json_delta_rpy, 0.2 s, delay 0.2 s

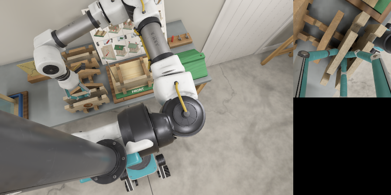R 355 131 80, 1 0 -100, -100 4 -1, 11, tips 0 -16 199, 4 8 196, -5 8 196. Base. Camera -38 -97 792, 35 -9 -93, -32 -95 -3

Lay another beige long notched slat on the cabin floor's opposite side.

{"arm": {"position": {"x": 24.3, "y": -15.0, "z": 34.6}, "grip": 0.11, "index": {"index_x": 1.4, "index_y": -0.8, "index_z": 0.2}, "middle": {"middle_x": -1.1, "middle_y": -0.9, "middle_z": -0.3}}}
